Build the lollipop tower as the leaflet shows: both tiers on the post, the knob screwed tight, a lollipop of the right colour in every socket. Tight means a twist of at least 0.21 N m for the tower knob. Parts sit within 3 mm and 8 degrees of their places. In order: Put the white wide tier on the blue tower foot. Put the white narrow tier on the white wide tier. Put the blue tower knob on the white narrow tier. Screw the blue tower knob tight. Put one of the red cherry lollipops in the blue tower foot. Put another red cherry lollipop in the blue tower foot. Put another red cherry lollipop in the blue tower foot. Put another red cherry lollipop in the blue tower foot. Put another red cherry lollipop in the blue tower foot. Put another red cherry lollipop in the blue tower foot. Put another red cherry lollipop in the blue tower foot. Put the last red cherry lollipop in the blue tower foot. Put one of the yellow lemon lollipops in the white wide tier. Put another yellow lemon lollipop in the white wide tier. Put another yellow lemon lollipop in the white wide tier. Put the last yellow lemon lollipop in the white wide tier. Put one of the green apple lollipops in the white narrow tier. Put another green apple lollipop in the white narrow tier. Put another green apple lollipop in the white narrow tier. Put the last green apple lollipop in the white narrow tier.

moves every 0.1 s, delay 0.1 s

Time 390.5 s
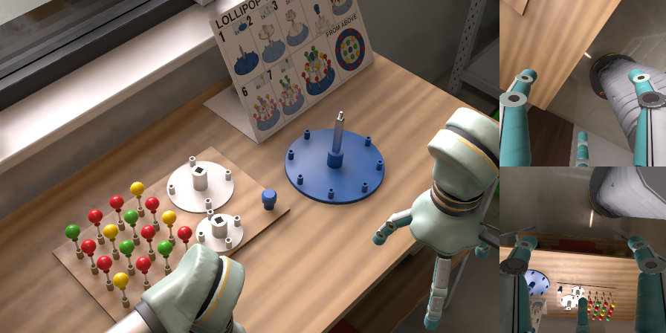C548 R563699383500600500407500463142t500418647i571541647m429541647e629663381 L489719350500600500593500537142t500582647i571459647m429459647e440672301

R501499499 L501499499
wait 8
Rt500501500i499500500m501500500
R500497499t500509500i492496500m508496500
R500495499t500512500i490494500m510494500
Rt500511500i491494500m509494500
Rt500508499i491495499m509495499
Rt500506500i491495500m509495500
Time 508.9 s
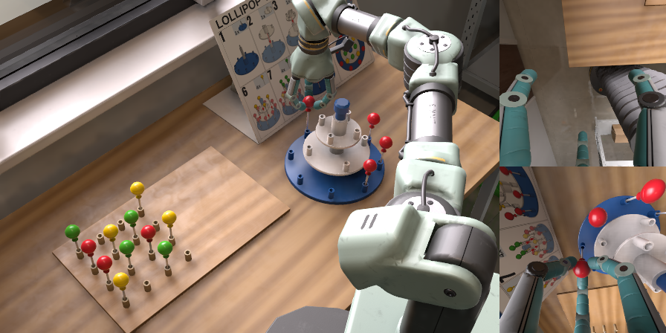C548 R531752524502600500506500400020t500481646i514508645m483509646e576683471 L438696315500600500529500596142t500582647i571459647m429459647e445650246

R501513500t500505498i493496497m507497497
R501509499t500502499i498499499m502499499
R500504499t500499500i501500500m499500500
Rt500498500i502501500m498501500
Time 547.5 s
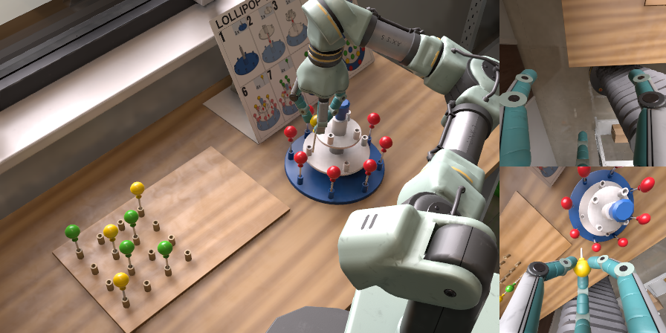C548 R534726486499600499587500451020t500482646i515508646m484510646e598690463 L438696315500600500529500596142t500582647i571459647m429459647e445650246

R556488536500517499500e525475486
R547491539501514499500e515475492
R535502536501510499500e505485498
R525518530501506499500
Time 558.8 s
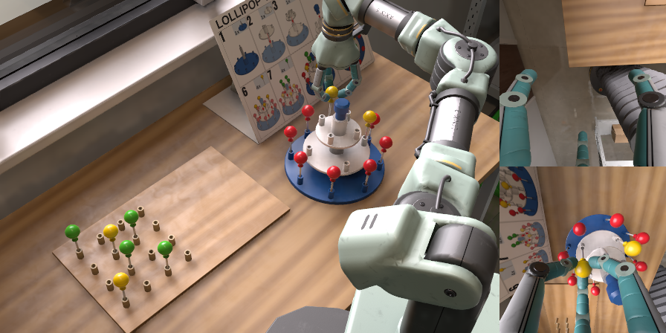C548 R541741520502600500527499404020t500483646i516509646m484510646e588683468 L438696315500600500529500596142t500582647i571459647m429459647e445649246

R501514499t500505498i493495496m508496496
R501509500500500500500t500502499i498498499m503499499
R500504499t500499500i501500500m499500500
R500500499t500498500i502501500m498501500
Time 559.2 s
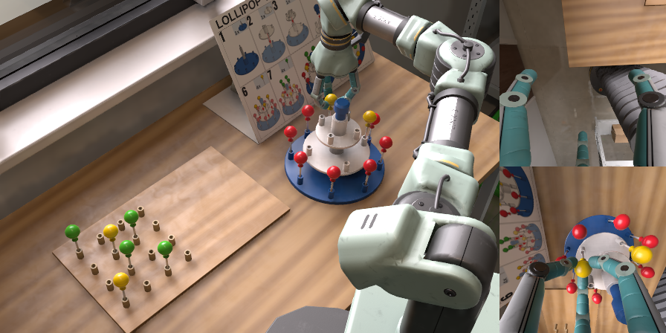C548 R542746521503600500527499404021t500483646i516509646m483510646e587683468 L438696315500600500529500596142t500582647i571459647m429459647e445649246

Rt500497500i503502500m497502500
Rt500496500i503502500m496502500
Rt500494500i504503500m496502500
hold
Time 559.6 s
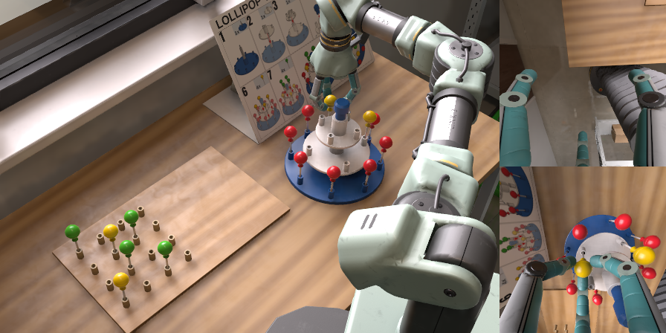C548 R541747521503600499527499404027t500479646i519511646m480511646e587683468 L438696315500600500529500596142t500582647i571459647m429459647e445649246

R501496499
R500485498500500501500
R498472497501499503500
R490461491t500503499i496497498m504498498
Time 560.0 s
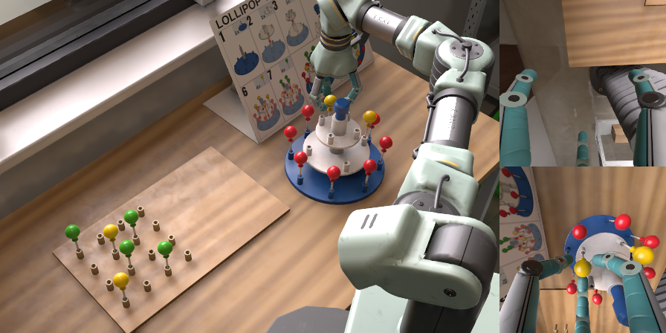C548 R541746521502600499527499404035t500475646i522513646m478513646e587683468 L438696315500600500529500596142t500582647i571459647m429459647e445649246

R480458484t500499500i501500500m500501500
R465465474t500502499i497498499m503498499
R453476466t500505499i494496498m506496498
R446488461t500508497i490494496m509494496
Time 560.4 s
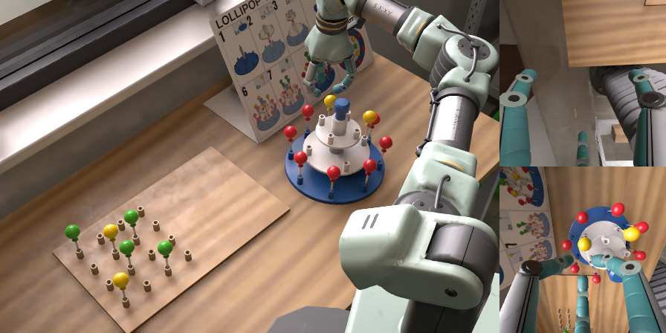C548 R535733516500600501527501404032t500475646i521512646m479512645e587682468 L438696315500600500529500596142t500582647i571459647m429459647e445649246

R444497460m508495497
R443503459t500495502i506504503m494504503
R443507459
R444508459
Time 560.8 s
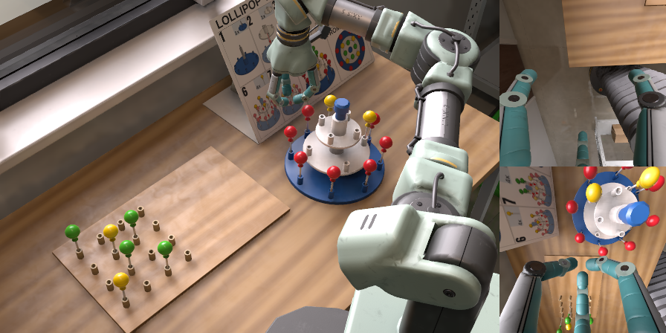C548 R516731502500600501528500404017t500481644i513508643m486508643e579680471 L438696315500600500529500596142t500582647i571459647m429459647e445649246

R444509458
R444509458e455495506 Le499501501
R443509459
R443508460500499501500
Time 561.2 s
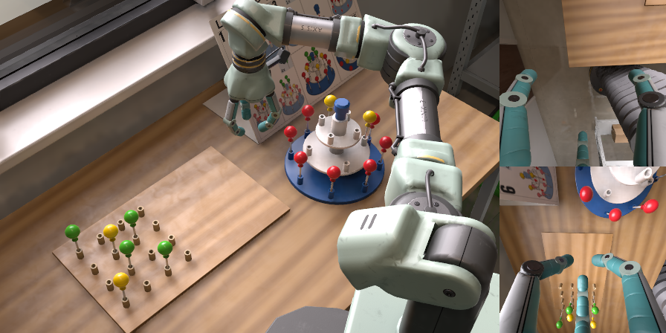C548 R497735487501600500528500404033t500475646i521512647m479512646e566680473 L438696315500600500529500596142t500582647i571459647m429459647e445649246

R443508459
R444509459
R444509459
R444509459
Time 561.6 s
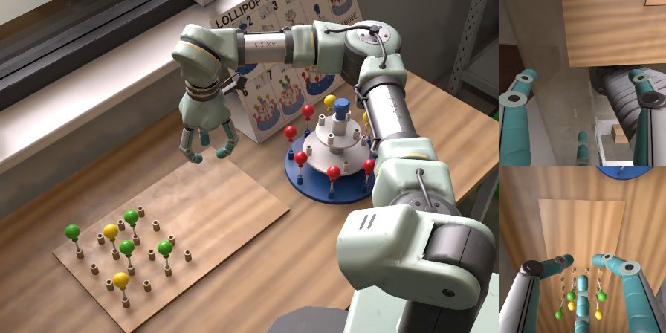C548 R477738473500600500528500404033t500475646i521512647m479513647e548679473 L438696315500600500529500596142t500582647i571459647m429459647e445649246

R444509459
R444510459
R444510459
R444511459
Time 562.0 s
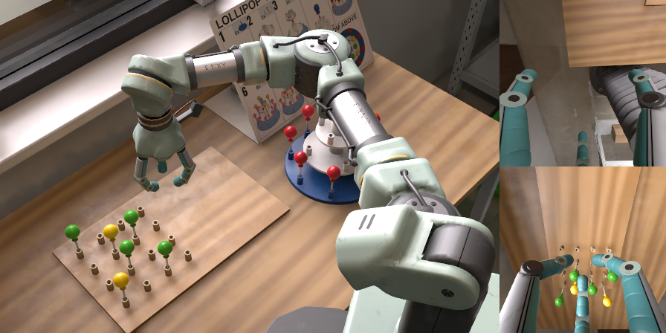C548 R457742459500600500528500404033t500475646i521512647m479513647e527681469 L438696315500600500529500596142t500582647i571459647m429459647e445649246

R447513461
R457514468
R469514477
R484510487
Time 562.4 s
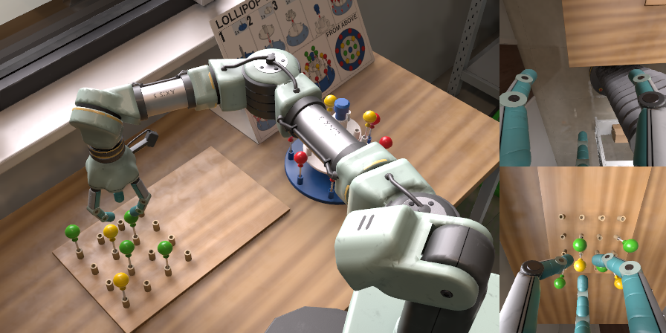C548 R439747445500600500528500404033t500475646i521512647m479513647e508684459 L438696314500600500529500596142t500582647i571459647m429459647e445649246

R494505494
hold
R501500500
hold
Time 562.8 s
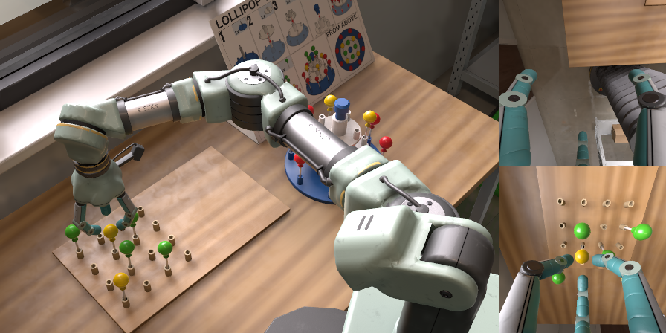C548 R435750441500600500528500404033t500475646i521512647m479513647e504686457 L438696314500600500529500596142t500582647i571459647m429459647e445649246

hold
hold
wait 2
R502499500
hold
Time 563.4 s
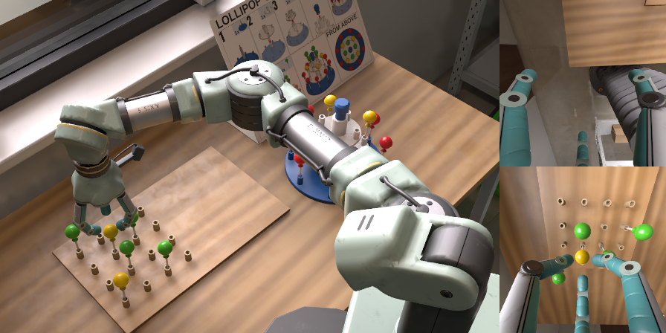C548 R434750442500600500528500404033t500475646i521512647m479513647e504686457 L438696314500600500529500596142t500582647i571459647m429459647e445649246

R502499500
hold
hold
R501505500
R501512501500499500500
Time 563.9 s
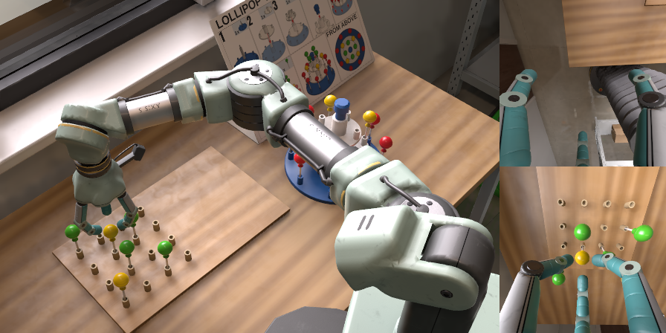C548 R435750442500600500528500404033t500475646i521512647m479513647e504686457 L438696314500600500529500596142t500582647i571459647m429459647e445649246

R501516501
R501515500
R501512499500500500500
R501508499t500504500i496498500m503498500
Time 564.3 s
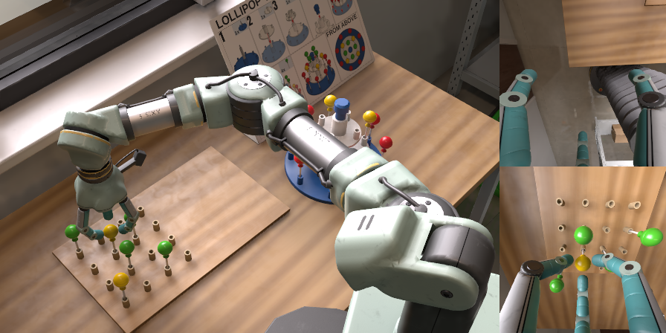C548 R435755442500600500529500404033t500475646i521512647m479513647e504689456 L438696314500600500529500596142t500582647i571459647m429459647e445649246

R501505499t500505500i496497500m504498500
Rt500505500i496497500m504497500
Rt500505500i496497500m504497500
R501499500t500504500i496498500m504497500
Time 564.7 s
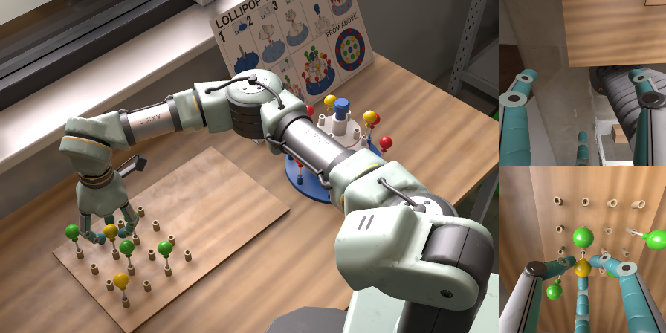C548 R435758442500600500529500404025t500480646i518510647m482511647e504691456 L438696314500600500529500596142t500582647i571459647m429459647e445649246

Rt500502499i497498498m503498498
Rt500505497i493496496m507496496
Rt500508496i489494494m511494494
R501496499m510495495
R501485499
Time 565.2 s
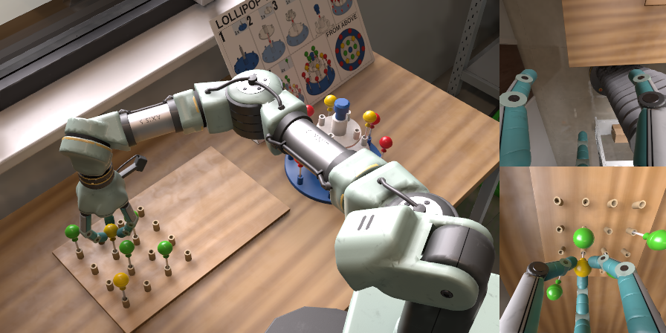C548 R435758442500600500529500404020t500482646i516509646m484509646e504691456 L438696314500600500529500596142t500582647i571459647m429459647e445649246

R502470499t500507497
R506452501
R513441503
R525439508500502500500
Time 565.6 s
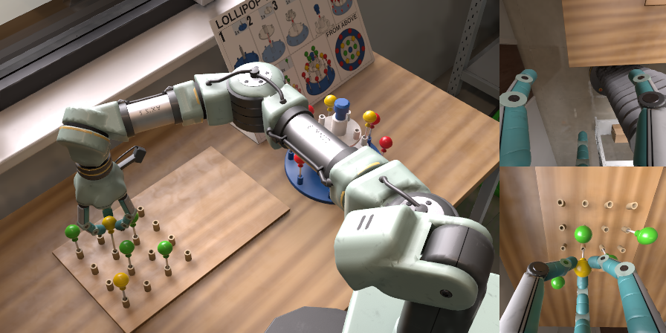C548 R435750442500600500529500404020t500482646i516509646m484509646e505686457 L438696314500600500529500596142t500582647i571459647m429459647e445649246

R537444513500504500500
R549457518500508500500
R558469521499513500500
R563482523499517499500
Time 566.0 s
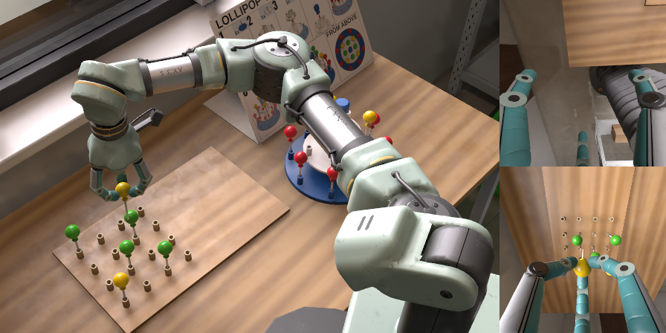C548 R446731447499600501525501403020t500482646i516509646m484509646e515675463 L438696314500600500529500596142t500582647i571459647m429459647e445649246

R566491524500520499500
R566497524500521499500
R566501524500521499500
R566502524500521500500
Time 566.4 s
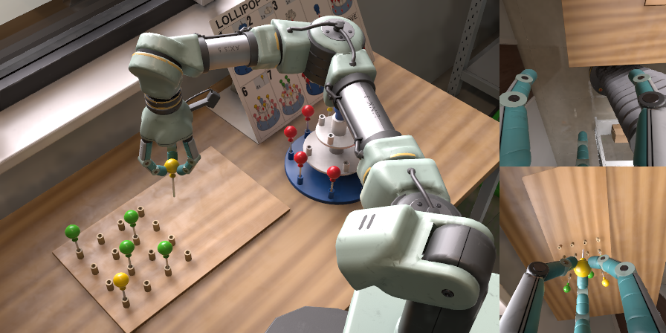C548 R468727456500600500503500400020t500482646i516509646m484509646e537675471 L438696315500600500529500596142t500582647i571459647m429459647e445649246

R567502524500521500500
R567502524500521500500
R566502524500521499500
R566503524500521499500
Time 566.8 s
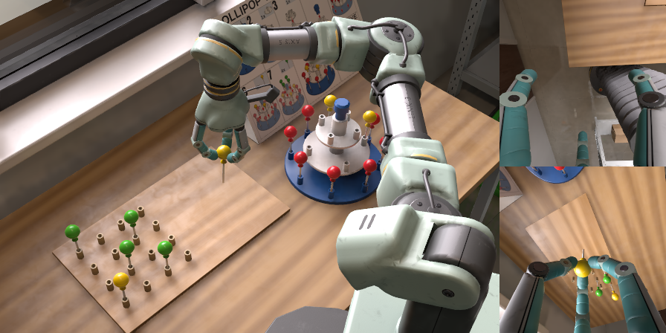C548 R491728466499600500477500403020t500482646i516509646m484509646e561678473 L438696315500600500529500596142t500582647i571459647m429459647e445649246

R566502523500521499500
R566502523500521500500
R566502523500521500500e555509479
R566504524500521499500e553511477
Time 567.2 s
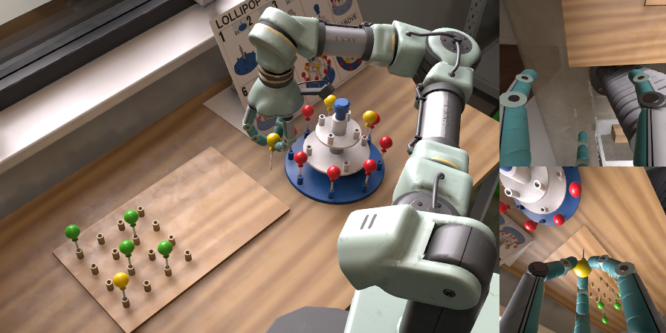C548 R513729475499600500453500412020t500482646i516509646m484509646e583681469 L438696315500600500529500596142t500582647i571459647m429459647e445649246

R566506523500520499500e548511476
R565509523500516499500e544510475
R561513521500512500500
R547517517
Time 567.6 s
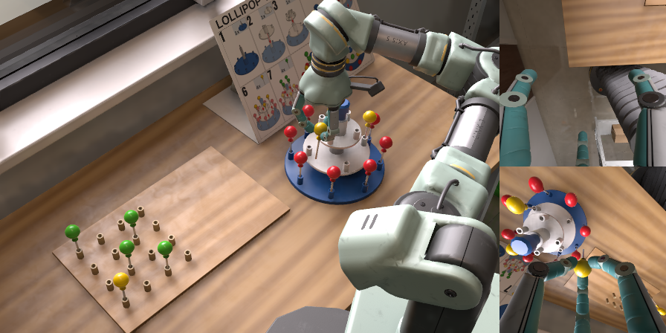C548 R536732484500600500433500425020t500482646i516509646m484509646e602684461 L438696315500600500529500596142t500582647i571459647m429459647e445649246

R531519510
R515514505
hold
Rm509494496
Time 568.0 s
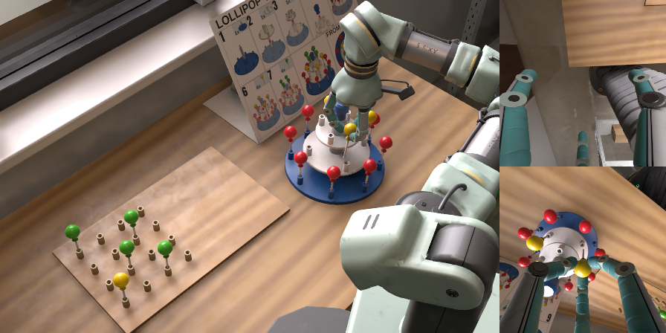C548 R549738490499600499430499429020t500482646i516509646m484509646e611687456 L438696315500600500529500596142t500582647i571459647m429459647e445649246

R501499499
hold
hold
hold
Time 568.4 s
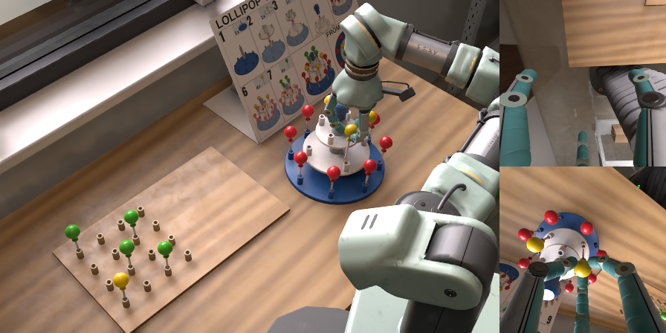C548 R549739490500600500430500429020t500482646i515509646m484509646e611687456 L438696315500600500529500596142t500582647i571459647m429459647e445649246

hold
hold
R500498498
R499498498
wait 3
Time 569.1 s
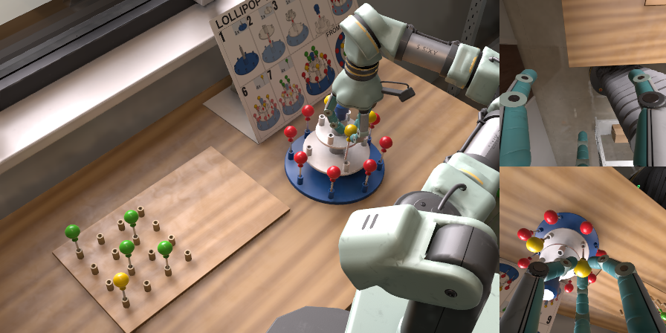C548 R549739490500600500430500429020t500482646i515509646m484509646e611687456 L438696315500600500529500596142t500582647i571459647m429459647e445649246

R500501498500500497500
R499505498500500494500
R499510498500500494500
R499514499
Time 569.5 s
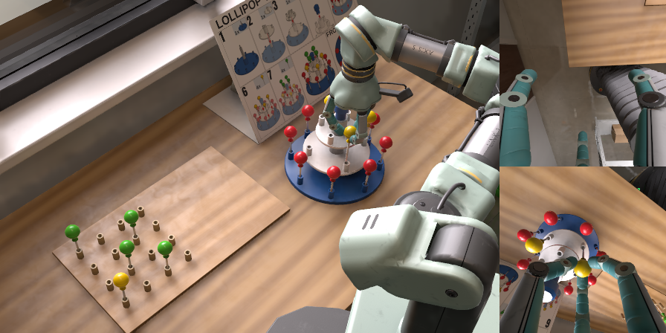C548 R549740490504600500430503429020t500482646i515509646m484509646e610686457 L438696315500600500529500596142t500582647i571459647m429459647e445649246

R500515500
R500514500t500505498i493496497m507496497
R500509499t500502499i498499499m502499499
R500505499t500499500i501500500m499500500
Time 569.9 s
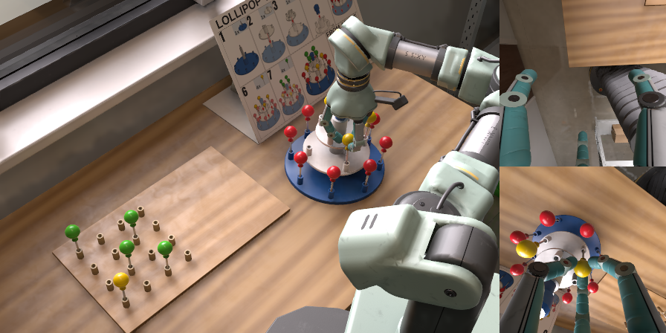C548 R548746490506600500430504429020t500482646i516509646m484509646e608687458 L438696315500600500529500596142t500582647i571459647m429459647e445649246

Rt500498500i502501500m498501500
Rt500497500i503502500m497501500
Rt500496500i504502500m497502500
Rt500495500i504503500m496503500
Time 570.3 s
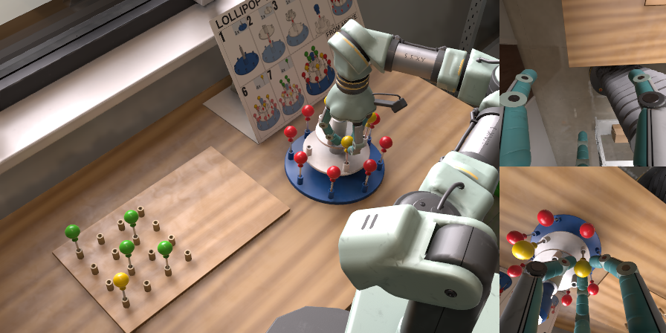C548 R548747490506600500430504429026t500479646i518510646m481510646e608687458 L438696315500600500529500596142t500582647i571459647m429459647e445649246

Rt500496500i503502500
R501496499
R501487498500500503500i501501500
R499476497500500506500i499500500m501500500
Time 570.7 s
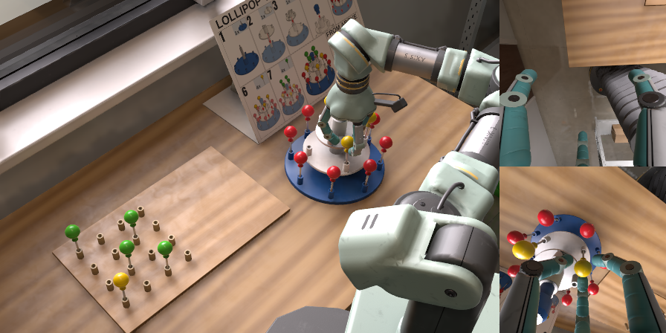C548 R548746490505600500430504429034t500475646i522512646m478513646e608687458 L438696315500600500529500596142t500582647i571459647m429459647e445649246

R489471490i500500501m501500500e500501500
R475471481
R459479471500499501500
R449487465500498500500
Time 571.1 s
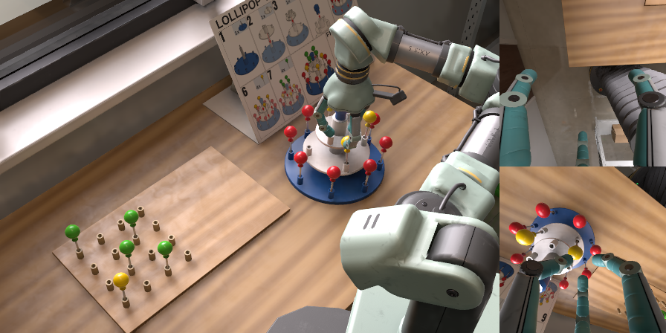C548 R543737486500600500430500429034t500475646i522513647m478513646e608687457 L438696315500600500529500596142t500582647i571459647m429459647e445649246

R444495461500496500500i500500499
R442500460500495500500
R442503460500495500500
R443505460500495501500
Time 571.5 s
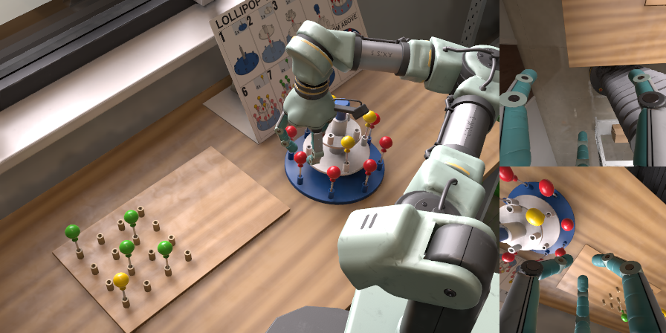C548 R524736473501600500433501426034t500475646i521512646m479513646e596685465 L438696315500600500529500596142t500582647i571459647m429459647e445649246

R443505460500495501500
R443505459500495501500
R442505459499495500500
R442506459499494500500
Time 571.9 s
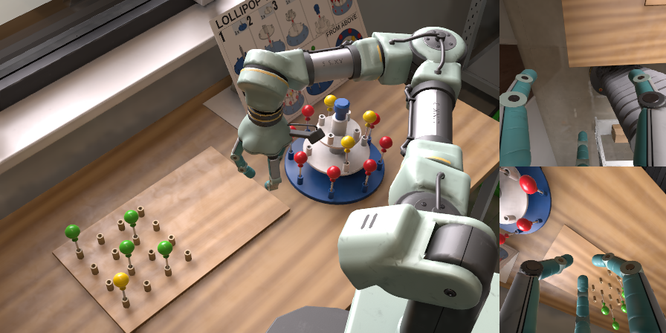C548 R504738458500600501437501422034t500475646i522513646m479513646e576681471 L438696315500600500529500596142t500582647i571459647m429459647e445649246

R442506460499494501500e429490505
R443506460500495501500e428491500
R443505460500495501500e427494495
R443506460500495501500e427498490
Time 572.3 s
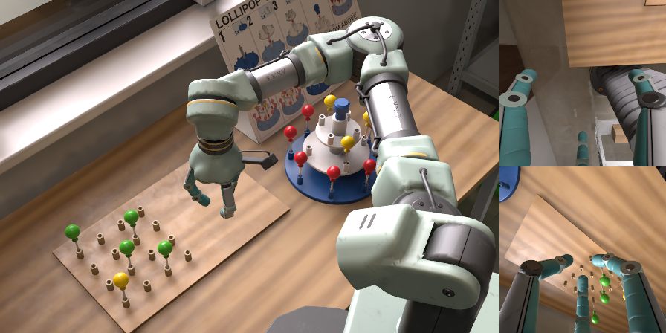C548 R484741444501600500443500418034t500475646i522513646m479513646e551677473 L438696315500600500529500596142t500582647i571459647m429459647e445649246

R442506460500494501500e428499485
R443506460500495501500
R443507460500495500500
R444508460500496501500
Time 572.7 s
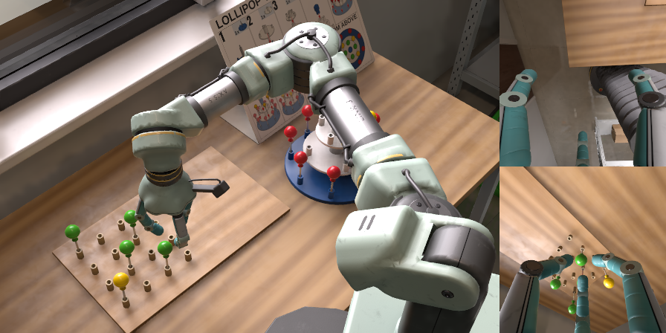C548 R464744430501600500448500415034t500475646i522513646m479513646e526676468 L438696315500600500529500596142t500582647i571459647m429459647e445649246

R448510463500496501500
R455511468
R469510478
R484509488
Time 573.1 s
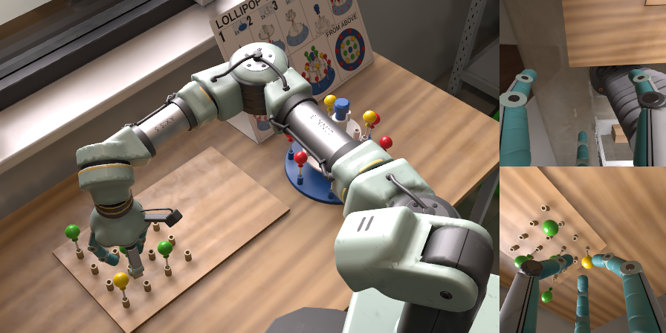C548 R446748417501600500452500413034t500475646i522513646m479513646e505678458 L438696314500600500529500596142t500582647i571459647m429459647e445649246

R495506496
R500503499
hold
hold
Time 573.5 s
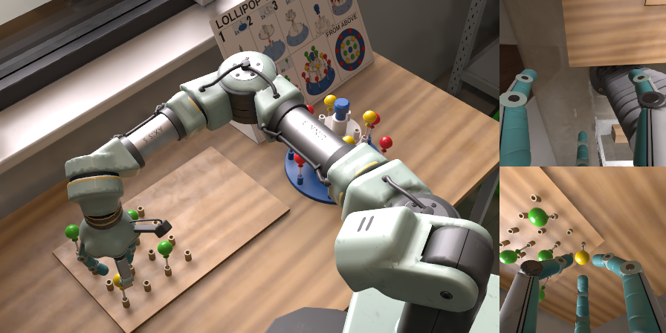C548 R443750415500600500452500413034t500475646i522513646m479513646e501680455 L438696314500600500529500596142t500582647i571459647m429459647e445649246

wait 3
R502499500
hold
hold
R501499500
hold
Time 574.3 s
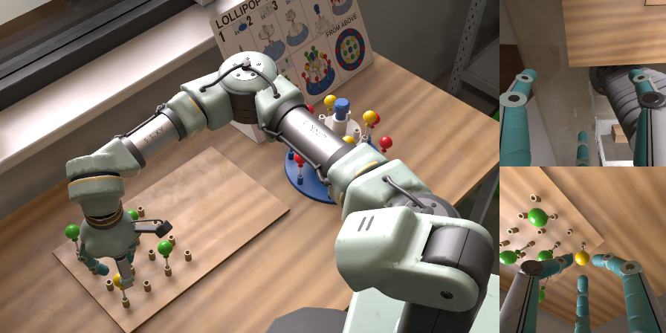C548 R444750415500600500452500412034t500475646i522513646m479513646e501680455 L438696314500600500529500596142t500582647i571459647m429459647e445649246

hold
R501506500
R500512501
R500517501
R500515500
R501512500
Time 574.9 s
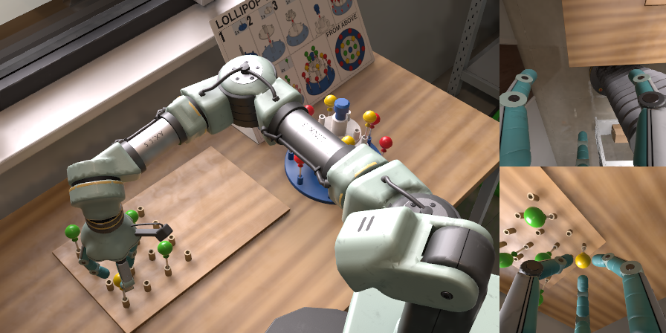C548 R443754416500600500452500412034t500475646i522513646m479513646e501683455 L438696314500600500529500596142t500582647i571459647m429459647e445649246

R501508499t500503500i497498500m503498500
R501505500t500509500m504498500
R501503499t500504500i497498500m504498500
Rt500504500i496498500m504498500
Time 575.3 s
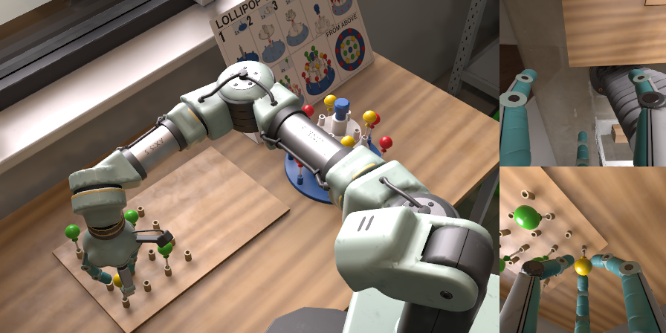C548 R443758416500600500452500413029t500478646i520511646m481511646e501685454 L438696314500600500529500596142t500582647i571459647m429459647e445649246

Rt500503500m504497500
Ri496498500
Rt500501499i498499499m502499499
Rt500503498i494496497m506497497
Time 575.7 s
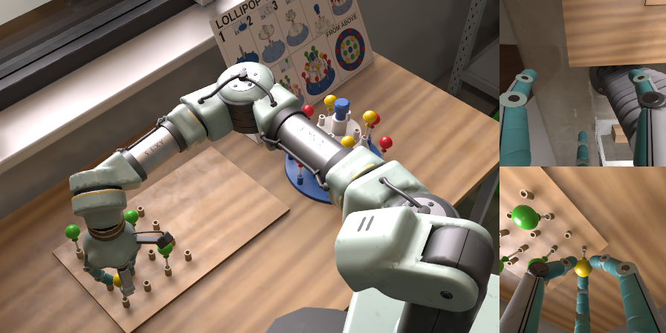C548 R443758415500600500452500413022t500482647i517510647m484510647e501685454 L438696314500600500529500596142t500582647i571459647m429459647e445649246

R502497500t500507497i491494495m510494495
R502485500t500508497i490494495m511494495
R502470501m510494495
R506452504
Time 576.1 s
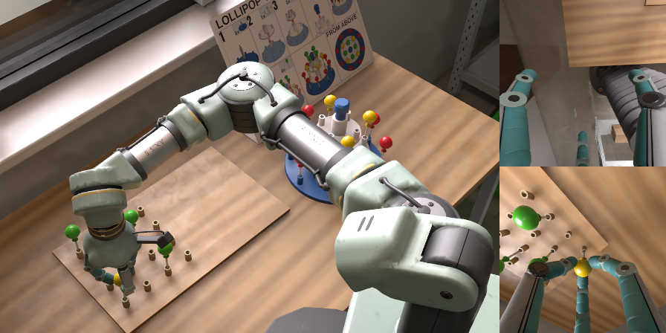C548 R443757416500600500452500412020t500482646i516509646m485509646e501685455 L438696314500600500529500596142t500582647i571459647m429459647e445649246

R512442510500499500500
R522442519500496500500
R531449527500491500500
R536463531500485499500
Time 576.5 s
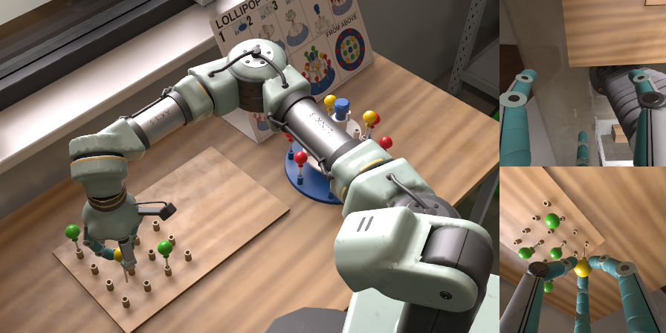C548 R446740419499600500453500412020t500483646i516509646m485509646e506674458 L438696314500600500529500596142t500582647i571459647m429459647e445649246

R536475531500480499500
R533486529500477499500
R530491527500476499500
R529494526500476500500
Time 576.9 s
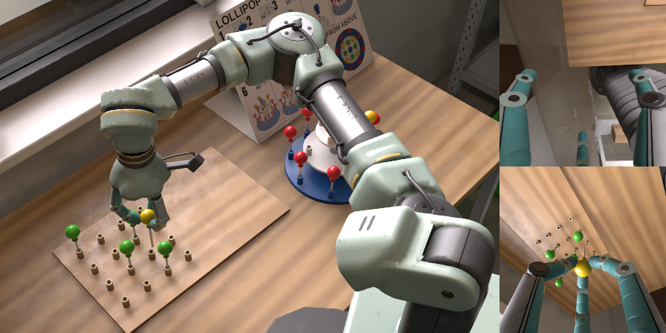C548 R458730430500600500473500404020t500483646i516509646m485509646e520668465 L438696314500600500529500596142t500582647i571459647m429459647e445649246

R529495526500476500500e534495510
R530497526500476500500
R530498525500476500500
R530499525500476499500
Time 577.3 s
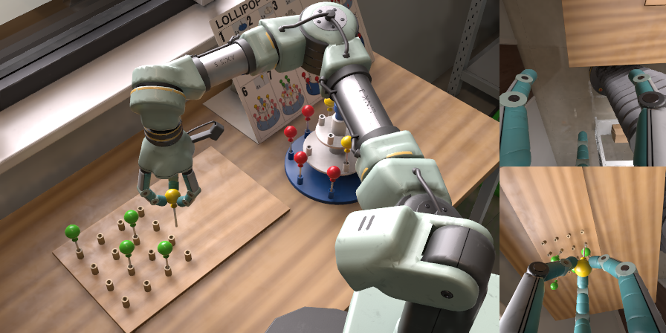C548 R468728440500600500502500400020t500483646i516509646m485509646e533667469 L438696315500600500529500596142t500582647i571459647m429459647e445649246

R529498525501476500500
R529498526501476500500
R529498525501476500500
R530498526500476500500
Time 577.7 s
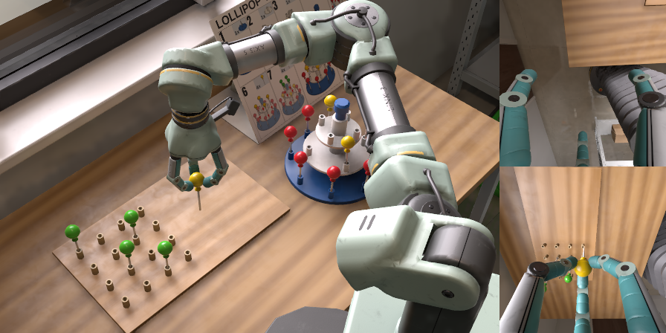C548 R478728449500600500530500405020t500483646i516509646m485509646e545668472 L438696315500600500529500596142t500582647i571459647m429459647e445649246

R530498525500476499500
R529498525500476500500
R529498525501475500500
R529499525500475500500
